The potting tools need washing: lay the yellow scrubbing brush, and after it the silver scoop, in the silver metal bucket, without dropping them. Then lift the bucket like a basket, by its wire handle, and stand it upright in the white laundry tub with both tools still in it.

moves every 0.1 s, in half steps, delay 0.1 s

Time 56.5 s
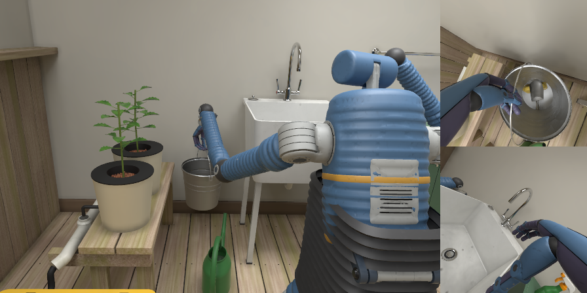C519 R670554663480592534454460579116t515473639i523611642m506611642r489612637e776603612 L484659718539591485583458463000t519446641i524438641m507461641r489453637e511650607

L501380481502512505500e480460513
L504390484502510505500m501506497r501505498e456450502
L503404486502508505500e419434482
L502410486502508505500r501507497e405422473
L500398483505510504500m498509494e409410474
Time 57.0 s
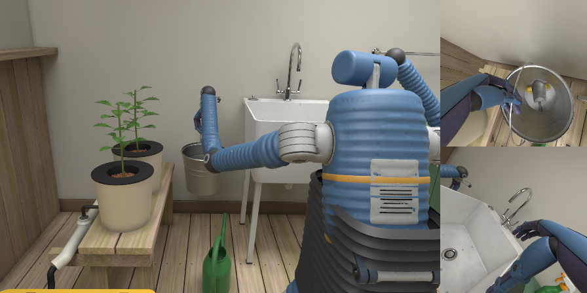C519 R670554663480592534454460579116t515473639i523611642m506611642r489612637e776603612 L484633714533593482581463454000t520446641i524438641m507461642r489453637e499638606

L504386480505512504500e420402479
L506378479505510504500m499507495e433398484
L506378479505510504500i497523491m502502500r501506497e447400487
L506380481503510503500t505468487e457400489
L508378480503510503500m501505498e466400493
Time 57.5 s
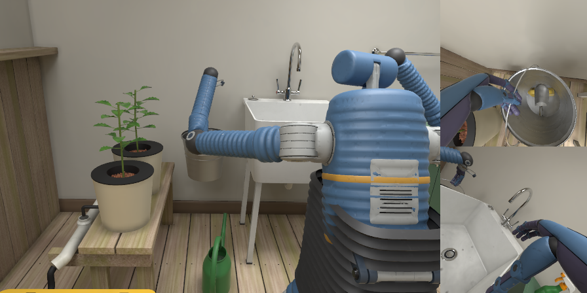C519 R670554663480592534454460579116t515473639i523611642m506611642r489612637e776603612 L486606709527594481577467445000t518444641i524438641m505461641r490453638e478613600

R503496497 L511376478505510504500m500509495e473404491
L511376478505510504500i495523490m500509494e481406493
L512376477503508503500e485402490
L513380477503508503500t501468486m498510494e489404489
L513380477505508504500r500504498e496406494
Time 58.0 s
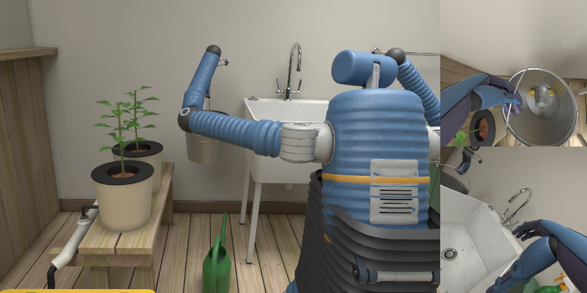C519 R670554663480592534454460579116t515473639i523611642m506611642r489612637e776603612 L488576703522595480573470438000t520445641i524438641m508460642r490454637e470586597

L516380476503508503500e503408497
Re497508501 L517378474503508503500m499508495e503410493
L517380474504508501500e506408490
Re497508501 L516380476504508501500m500508496e513410490
L519378475505508504500m501507497e519406495
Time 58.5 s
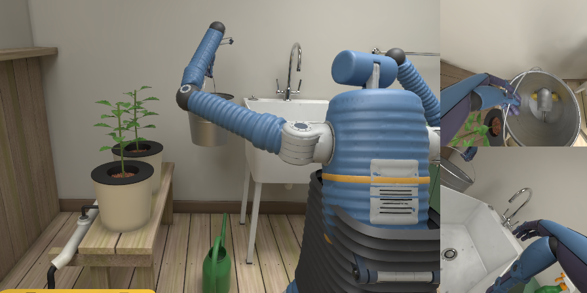C519 R670554663480592534454460579116t515473639i523611642m506611642r489612637e776604612 L491547697519596481568473432000t515444641i523438640m504461641r490454637e469561593

L520380476505506504500e524408494
L523380475505506504500m500508495e527410492
L526382474503508503500m500509495e533412494
L530384473503508503500e536414495
L536388474503508503500m500508496e538422492
